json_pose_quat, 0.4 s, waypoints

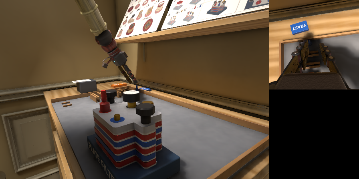R 697 540 97, 55 8 -83, 7 -100 -5, 34. Camera 350 -313 252, 38 90 -23, 92 -39 -4
{"arm": {"position": [0.697, 0.540, 0.097], "rotation": [0.032, -0.957, -0.027, -0.287], "gripper": 0.034}}

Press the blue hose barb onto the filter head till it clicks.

{"arm": {"position": [0.710, 0.563, 0.086], "rotation": [0.025, -0.950, -0.071, -0.303]}}
